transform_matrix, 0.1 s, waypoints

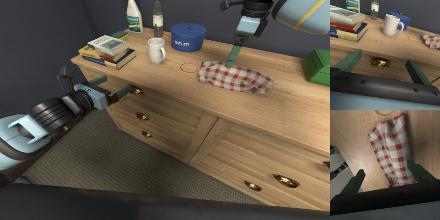R 649 -207 977, -1 2 -100, 91 -42 -2, 105. L 554 217 906, 89 -38 -24, -39 -92 1, 110. Base. Head 4 53. Camera 219 5 1199, 61 5 -79, 7 -100 0
right matrix: 0.419 0.908 -0.010 0.649 0.908 -0.419 0.015 -0.207 0.010 -0.015 -1.000 0.977; gripper: 0.105
left matrix: 0.221 -0.390 0.894 0.554 -0.088 -0.921 -0.380 0.217 0.971 0.006 -0.237 0.906; gripper: 0.110
base: 0.000 0.000 0.000
head: 0.074 0.917

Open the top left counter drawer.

right matrix: 0.422 0.906 -0.004 0.654 0.906 -0.422 0.013 -0.215 0.010 -0.010 -1.000 0.976
left matrix: 0.216 -0.388 0.896 0.554 -0.086 -0.922 -0.378 0.216 0.973 0.004 -0.233 0.886
head: 0.071 0.899
